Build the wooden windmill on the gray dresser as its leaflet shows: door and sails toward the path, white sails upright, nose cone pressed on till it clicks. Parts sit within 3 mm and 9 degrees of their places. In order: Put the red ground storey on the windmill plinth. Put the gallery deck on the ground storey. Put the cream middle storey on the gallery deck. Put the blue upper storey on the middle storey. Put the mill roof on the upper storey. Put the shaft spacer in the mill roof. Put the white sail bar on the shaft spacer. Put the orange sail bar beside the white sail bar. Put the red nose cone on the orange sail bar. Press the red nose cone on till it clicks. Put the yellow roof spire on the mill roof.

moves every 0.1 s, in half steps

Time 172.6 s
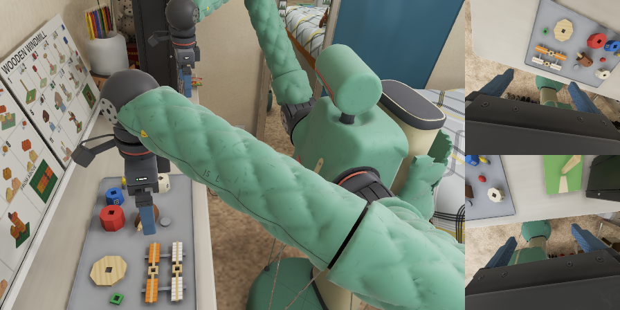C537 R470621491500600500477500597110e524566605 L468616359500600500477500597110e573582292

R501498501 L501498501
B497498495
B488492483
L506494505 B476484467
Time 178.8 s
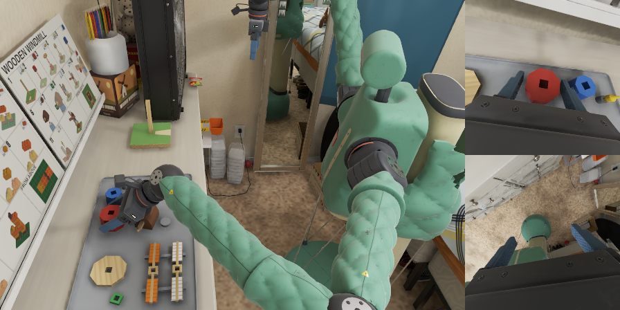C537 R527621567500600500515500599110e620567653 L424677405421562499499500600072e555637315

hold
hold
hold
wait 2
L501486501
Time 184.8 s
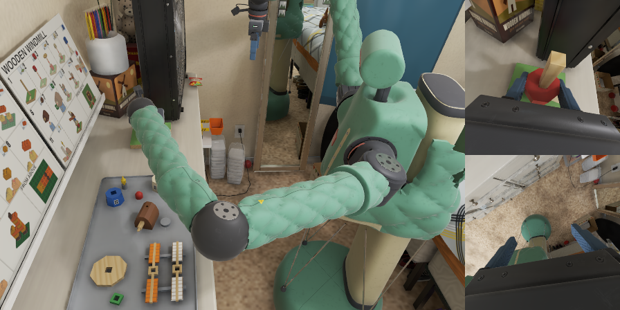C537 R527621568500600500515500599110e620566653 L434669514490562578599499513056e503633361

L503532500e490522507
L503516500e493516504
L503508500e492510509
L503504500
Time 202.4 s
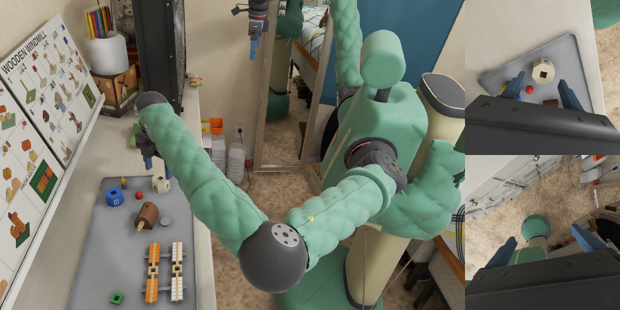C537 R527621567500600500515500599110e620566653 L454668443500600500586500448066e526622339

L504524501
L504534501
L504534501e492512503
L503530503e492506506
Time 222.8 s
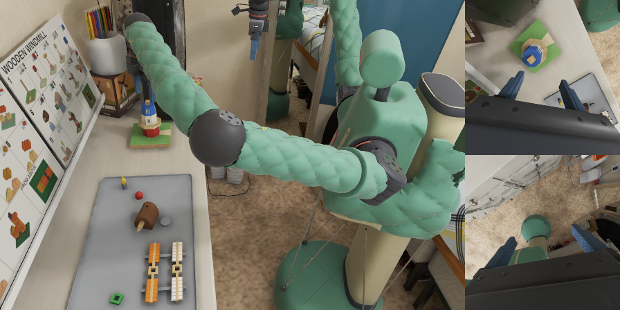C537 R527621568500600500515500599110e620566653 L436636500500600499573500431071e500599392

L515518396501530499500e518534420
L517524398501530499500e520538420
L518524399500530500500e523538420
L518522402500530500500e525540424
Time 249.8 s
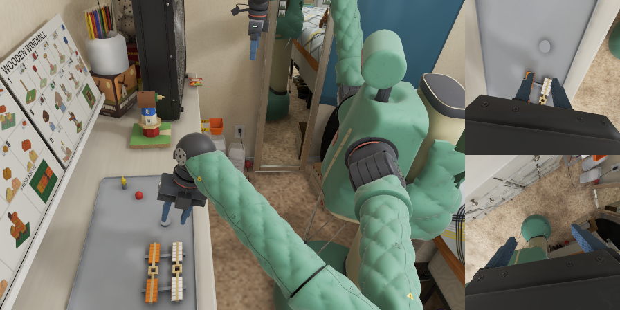C537 R527621567500600500515500599110e620566653 L471664394472596498595528511036e572640308

L520512403502498469500
L518512405502500469500
L516518419501500473500
L514522439499500480500
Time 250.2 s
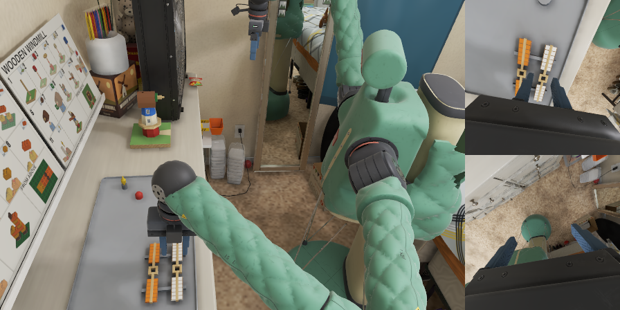C537 R527621567500600500515500599110e620566654 L475669372496600500599504511036e578648305

L508522466500500489500
L504518487
L504508498499498499500
hold
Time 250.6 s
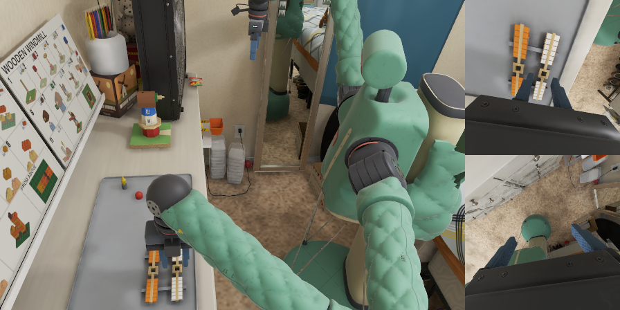C537 R527621567500600500515500599110e620567654 L476673369500600500599500512036e579651305

hold
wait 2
L502496504
L500496506
hold
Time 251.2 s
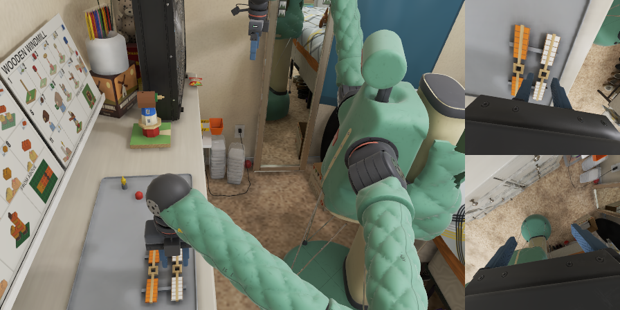C537 R527621567500600500515500599110e620566654 L475673369500600500599500512036e579650305

hold
L503496503
hold
L503498503
L504506504
L506516503
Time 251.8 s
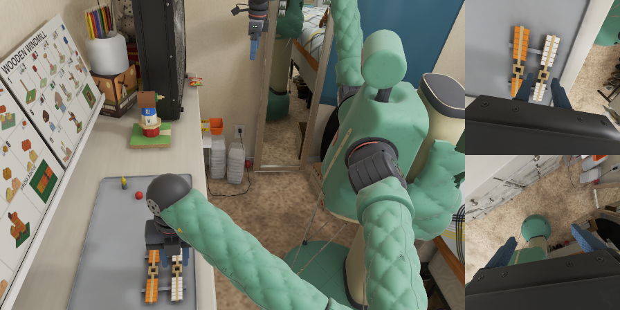C537 R527621567500600500515500599110e620566654 L475674369500600500599500512036e579650305

L506522503
L506524503
L504518501
L501510501
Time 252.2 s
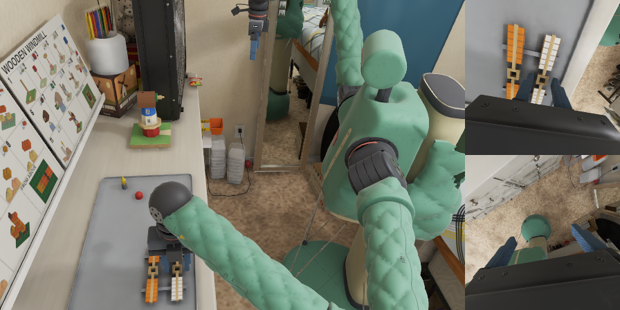C537 R527621567500600500515500599110e620566654 L476679370500600500599500512036e580652304

hold
hold
L504496501500500500477
hold
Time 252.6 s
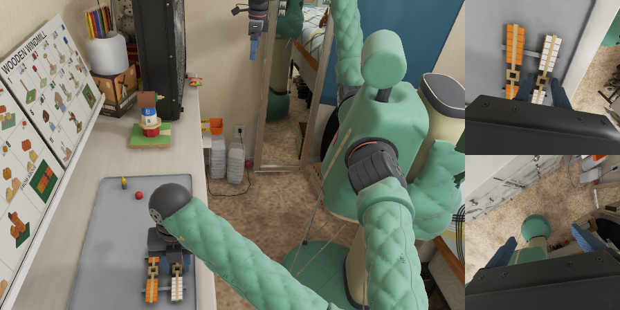C537 R527621567500600500515500599110e620566654 L476680370500600500599500512032e580652304

hold
hold
hold
hold
L501486501
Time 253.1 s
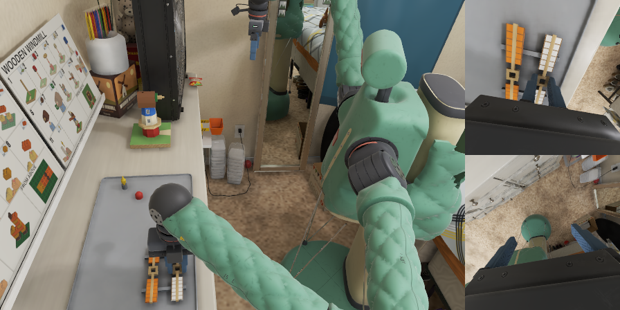C537 R527621567500600500515500599110e620566654 L476680370500600500599500512021e580653304

L502472504
L502452510497502503500e486476506
L500440517493504504500e478464509
L497446544486510509500e469450512
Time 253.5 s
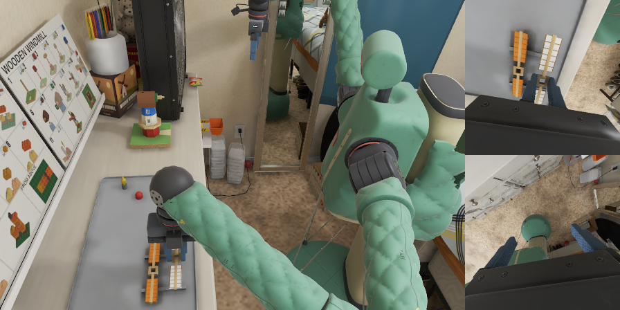C537 R527621567500600500515500599110e620567654 L476671371498600498599502510021e578648305

L492466570481518515500
L490474584478522518500
L490482584478520518500
L490484584476520519500
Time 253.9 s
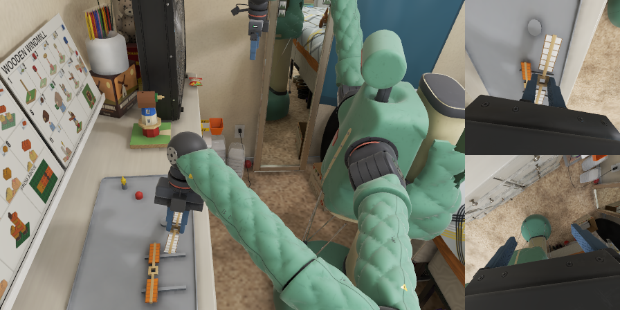C537 R527621567500600500515500599110e619567653 L473666388485597483599514495021e569637310

L490484584476522519500e444436536
L491482582478522518500e446430540
L491480585478520518500e442432544
L490480587476520519500e438432551
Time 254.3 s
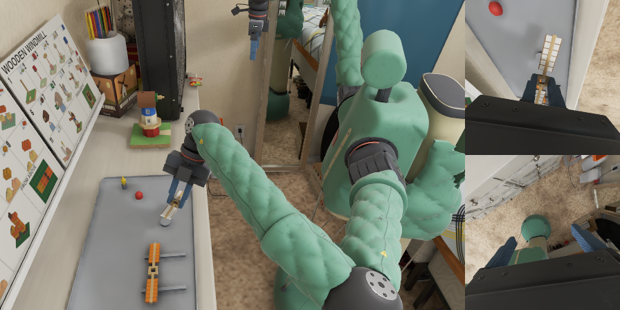C537 R527621567500600500515500599110e620566653 L470662408466589468593526473021e557622318

L490482587476522519500e438434557
L490480587476522519500e437436561
L488482585478522518500e437436567
L490480587478522518500e438434574
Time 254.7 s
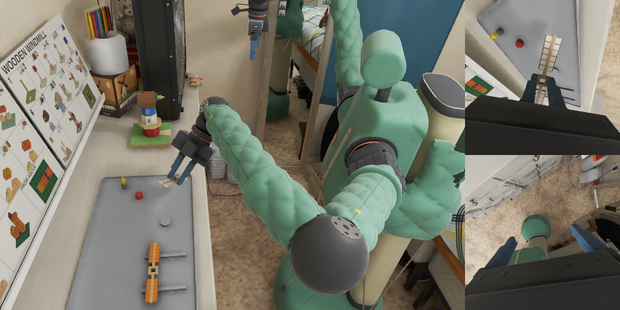C537 R527621567500600500515500599110e620566653 L467659427449576461583532453021e544608331

L490478587476520519500e440436578
L491480588476522519500e439444585
L490480589476522519500e442446588
L490480587476520519500e445448591
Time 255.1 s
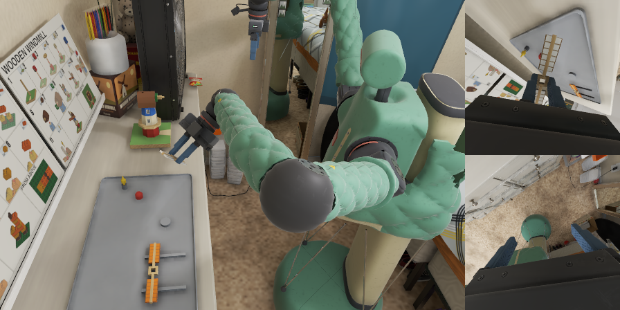C537 R527621567500600500515500599110e620566653 L465655447432560458569532435021e533594348

L491480588476522519500e448452593
L491480588478522518500e453456593
L491478588478522518500e458458597
L490478589476522519500
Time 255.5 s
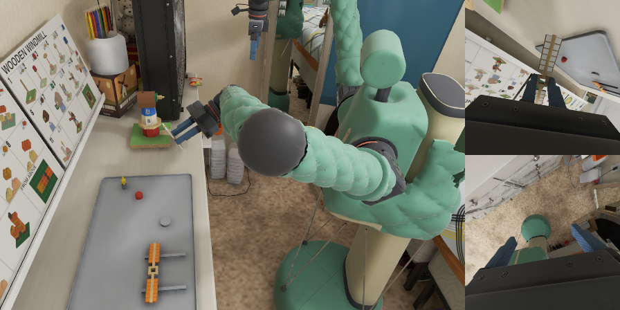C537 R527621568500600500515500599110e620566653 L462651467418542461553528420021e523583369

L490478589476522519500
L491480588476522519500
L493480589476522519500e475468603
L493480587476520519500e480470600
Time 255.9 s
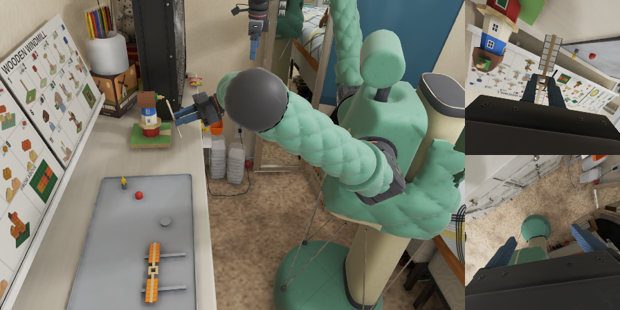C537 R527621568500600500515500599110e620566653 L460647487408523469535518408021e517575390

L494478588476522519500e483476594
L493480587478522518500e486478591
L491480582479520516500e491480588
L487482573482518516500
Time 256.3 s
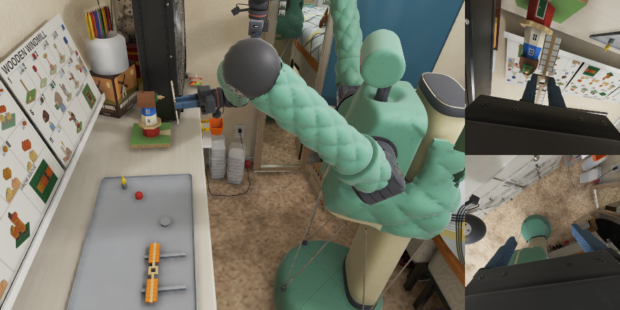C537 R527621568500600500515500599110e620566653 L457643507402506481519505402021e516569410

L480486556485516513500
L477490530490510507500
L479494511
L490496499499502501500
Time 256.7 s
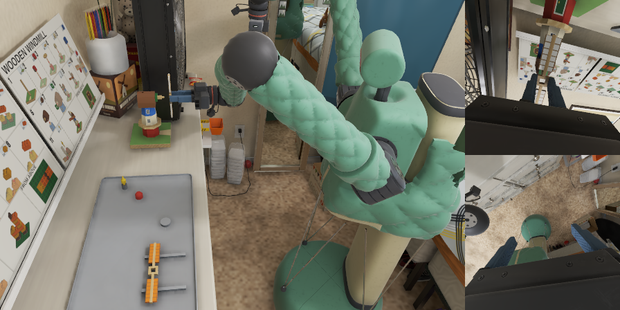C537 R527621568500600500515500599110e620566653 L453642513401500487513500401021e515568417

L498496496
hold
hold
L501498499
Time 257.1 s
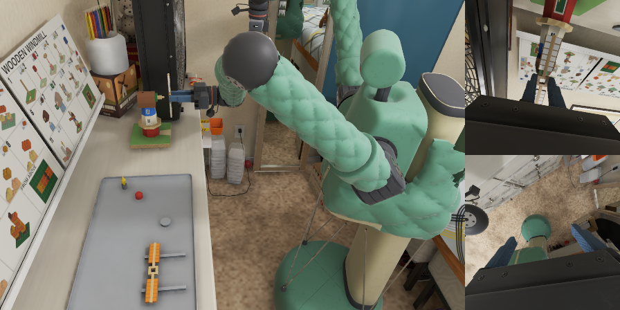C537 R527621568500600500515500599110e620566653 L452642513401500487513500401021e515568417

hold
L501498496
L503498494
L503498494
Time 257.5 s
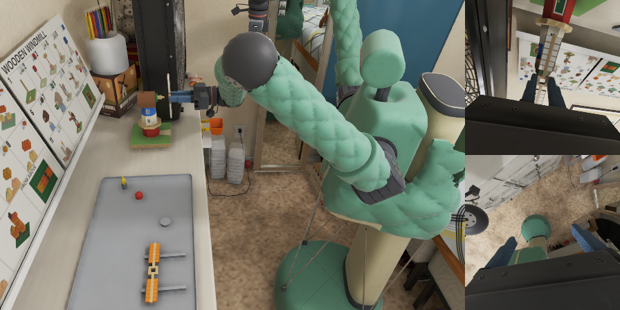C537 R527621568500600500515500599110e620566653 L452642513401500487513500401021e515568417

hold
hold
L494498495
L487498493501498501500
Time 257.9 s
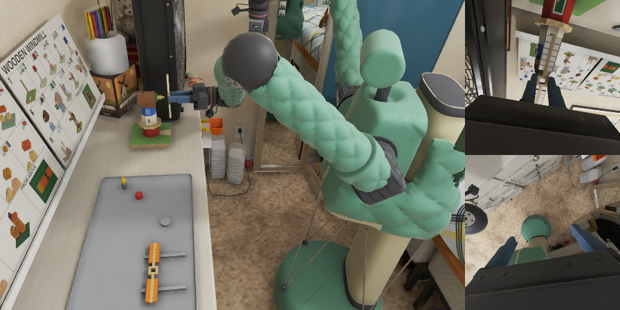C537 R527621568500600500515500599110e620566653 L451642512401500487513500401021e515568417

L484498493
L486496495
L489496495
L490496496
